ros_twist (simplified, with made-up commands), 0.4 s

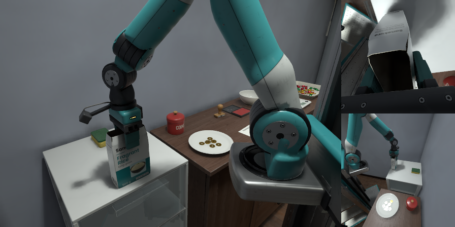R 597 -172 1019, 0 0 -100, 70 -71 0, 48. Camera 402 343 1343, 12 -90 -42, -99 -12 -2

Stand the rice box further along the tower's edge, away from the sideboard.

twist: {linear: {x: 0.000, y: 0.000, z: 0.000}, angular: {x: 0.00, y: 0.00, z: 0.00}}
gripper: {position: 0.088}
